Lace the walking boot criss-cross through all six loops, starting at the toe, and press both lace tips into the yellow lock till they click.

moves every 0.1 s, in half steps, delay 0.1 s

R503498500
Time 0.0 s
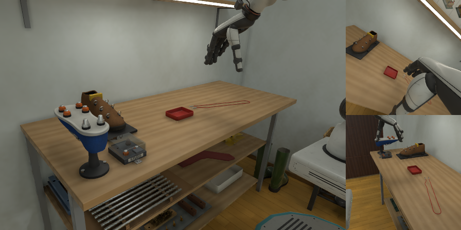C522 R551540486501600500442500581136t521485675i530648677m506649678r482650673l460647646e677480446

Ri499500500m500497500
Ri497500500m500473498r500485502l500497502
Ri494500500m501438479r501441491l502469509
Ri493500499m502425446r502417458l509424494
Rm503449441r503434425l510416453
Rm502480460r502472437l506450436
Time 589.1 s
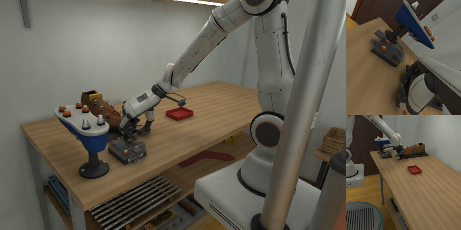C522 R467613467482597518413493450008t524545655i525587657m509562605r486557594l469556584e560484420

hold
hold
hold
hold
hold
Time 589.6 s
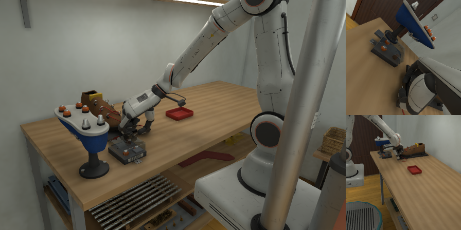C522 R467613467482597518413493451008t524545655i525587657m509562605r486557594l469556584e560484420

hold
hold
hold
Rr500501500
hold
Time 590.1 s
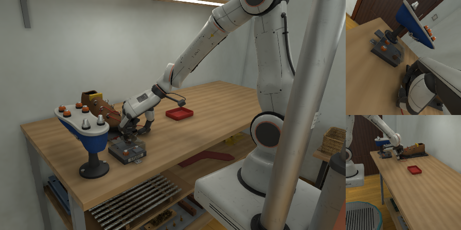C522 R467613467482597518413493451008t524545655i525587657m509562605r486557594l469556584e560484420

hold
R501506499
R499504496
Rr500500501
hold
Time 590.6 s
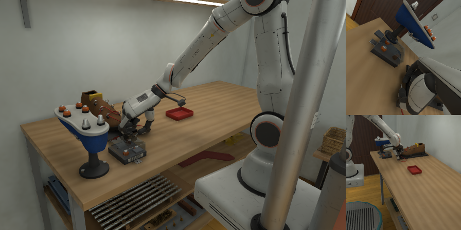C522 R467613467483597518413494451008t524545655i525587657m509562605r486557593l469556584e560484420

hold
Rr500501501
hold
hold
hold
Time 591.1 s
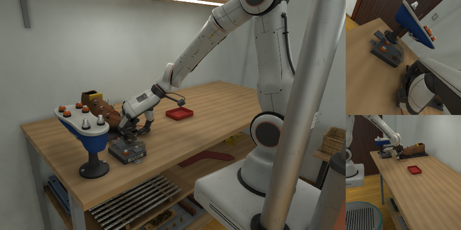C522 R467613466483597518413494451008t524545655i525587657m509562605r486557593l469556584e560484420

Rr500501502
hold
hold
R500494500t500496500i499505499
R501484501
R508480506i499503500
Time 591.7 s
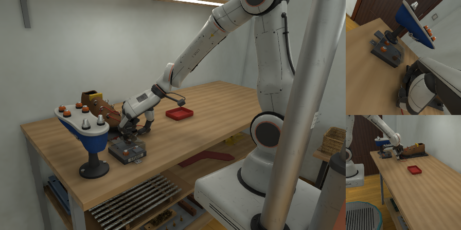C522 R467612466484597518413494451011t524543654i525590656m509562605r486558595l469556584e560484419

R518482508r500500499
R514488506r500499499
hold
R503498500
hold
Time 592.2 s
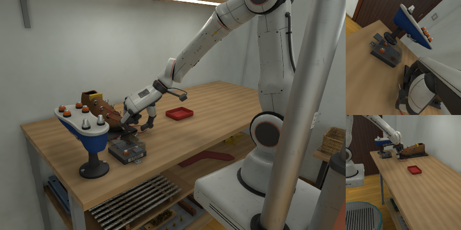C522 R469609468485597517413495451014t524541654i524592657m509562605r486557594l469556584e562483418

hold
hold
hold
hold
hold
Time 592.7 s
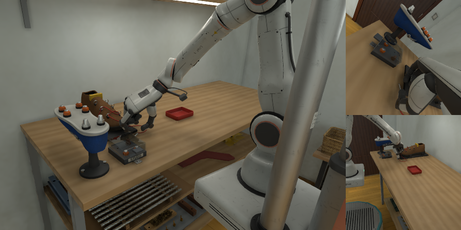C522 R469609468485597517413495451014t524541655i524592657m509562605r486557594l469556584e562483418

hold
hold
R499502501499502501500
R494506503499504501500
R493512501500506503500
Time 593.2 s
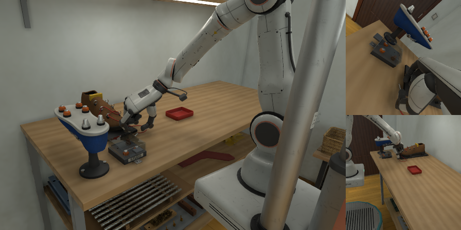C522 R469610468485597517413495452014t524541655i524592657m509562605r486557594l469556584e561483419

R493516501500506503500
R496518501
R496514501501502501500
R499514501
R501516501m500501501
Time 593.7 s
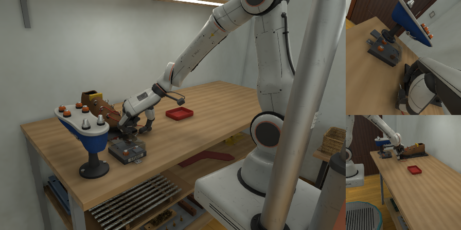C522 R467612468483597517411492455013t524541655i525590655m509561605r486557594l469556584e560484420

Ri499502502
hold
Ri499503502m500501501
Ri499503503
Rm500501502
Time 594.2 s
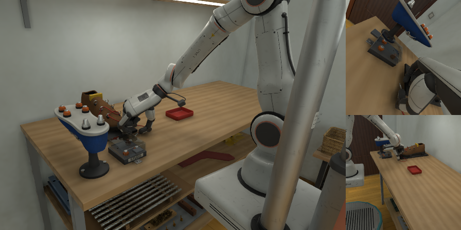C522 R467612468482597517411491455013t524541654i525591655m509561605r486557594l469556584e560484420

hold
Ri499503503
hold
R499514501i499504504
Rm500502501
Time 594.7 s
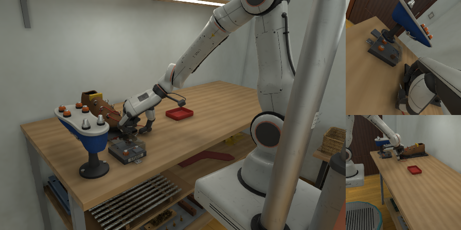C522 R467612468482597517411491455013t524541654i525591655m509561606r486557594l469556584e560484420

hold
Rt500499500i499505504m499502501
R500512503t500498500i499507504
R499508501i498508504
R499504501500498494500m500500501
R499498501500494494500i498509504m500499500
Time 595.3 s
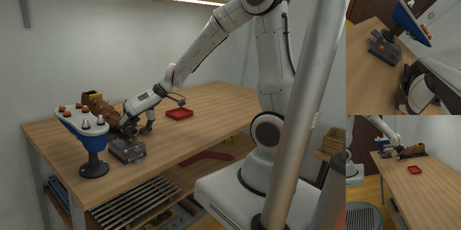C522 R467612468482597517411492455016t524540655i525592656m508563606r486557594l469556584e560484420

R500494500500486494500i498508504
R500494500500480494500
R501496501500474497500
R503500500500472497500i500501500
R503504500499474496500i501496497
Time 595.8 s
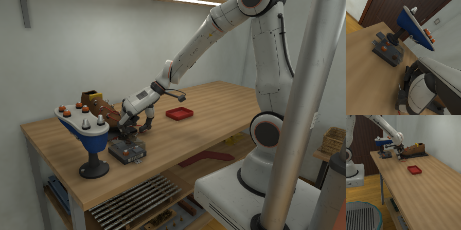C522 R467611468482597514421494439020t524539654i523600660m508562606r486557594l469556584e557485424

R503506500497480497500i501495497
R503508500499490499500i501496498
R501510499500496500500i500497499
R501510499
R501510499
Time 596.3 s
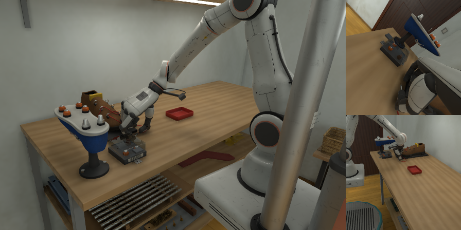C522 R467613468481597511429494430017t524539654i524595657m508561605r486557594l469556584e554487427

hold
R501508501r499501500
hold
hold
hold
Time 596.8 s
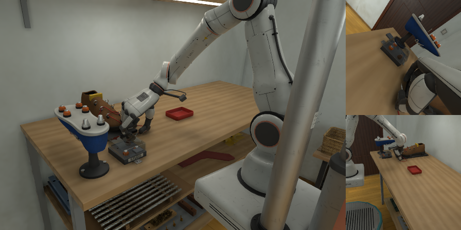C522 R467613468480597512429494430017t524540654i524595657m508561605r485557594l469556584e555487427

hold
hold
hold
Rr501500500
hold
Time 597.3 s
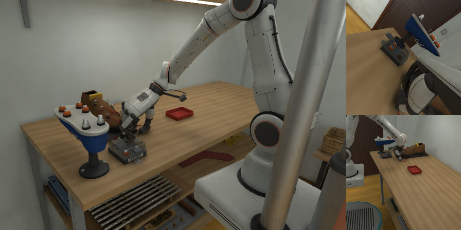C522 R467613468480597512429494430017t524540654i524595657m508561605r485557594l469556584e555487427

hold
R500506500
hold
R500504500t500504500i501495499
R500498500t500501500i500497499m500500499r500500499
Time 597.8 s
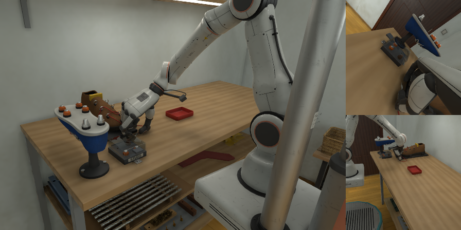C522 R467613468480597512429494430016t524540654i524594657m508561605r486557594l469556584e555487427

R501490501499504496500t500503499i500496498m501500496r500500496l501500497
R503480503499508496500t500502499i500497499m501500495r500500496l501501496
R506472503497516494500m500500495r500500496
R513472505495532494500t500502500i500498500m500500495r500500496l501501497
R518476508492546494500t500499501i500500501m500500506r500500504l500499504
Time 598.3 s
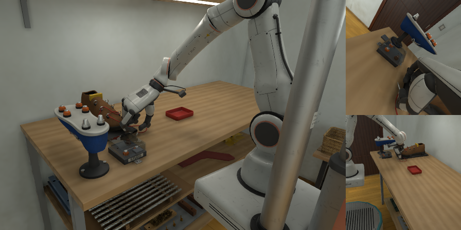C522 R469608469485598512420495441010t524544654i525589655m509561598r486557588l470557580e558485423

R521480511492554491500t500503501i500498501
R519482512491560490500t500501500i500499500m500501505r499501504l500499503
R519484512492560491500t500501500i500499500m500501501r499500501l500500501
R518488514493558490500i500499500
R513496515495554488500t500502499i500497499m500500498r500500498l500500498
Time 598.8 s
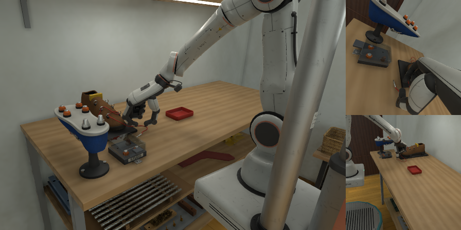C522 R474605472500600506400501492008t524545654i525588656m509562605r486557593l469556584e566482414

R508500515499548490500t500499500i500499500m500500501r500500501l501500500
R506504513500546492500t500502500i500498500m499500500r500501499l501500500
R506504513500544497500t500500501i500501501m499500502r500500501l501500501
R506506513501542501500t500502499i500498499m500500499r500500499l500500499
R509506513501540504500t500501500i500500501m500500501r500500501l500500501
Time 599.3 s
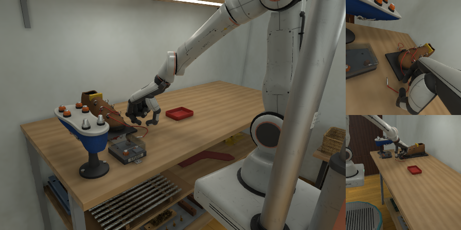C522 R476606476507600502407506535006t524546654i525587656m509561605r486557593l470556584e568481410

R508504512501538507500i500500501
R508504512501536507500t500500501i500500501
R508504509501528507500i500500499
R505504506500518506500
R504502504500508503500
